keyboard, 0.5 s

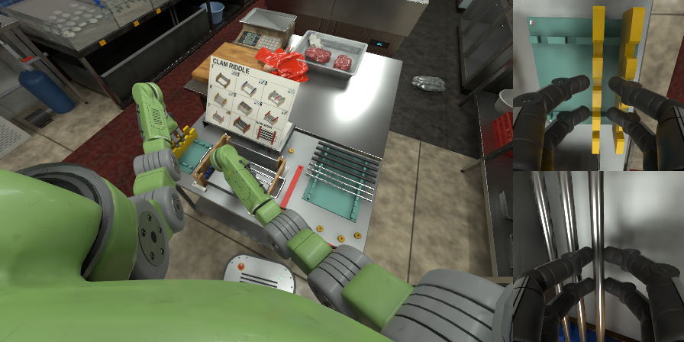R -61 753 431, 17 93 33, -42 37 -83, 6, tips 18 -11 146, 18 11 146, -18 11 145, -18 -11 146. L -377 685 554, 0 100 1, -89 0 45, 17, tips 18 17 146, 18 -17 147, -18 -17 147, -18 17 146. Base. Head 13 60. Camera 784, 0 87 50, 100 0 0

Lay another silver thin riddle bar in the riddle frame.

R> f1 z5 thumb 0 -14 6 index 0 20 8 middle 0 19 8 ring 0 -20 9
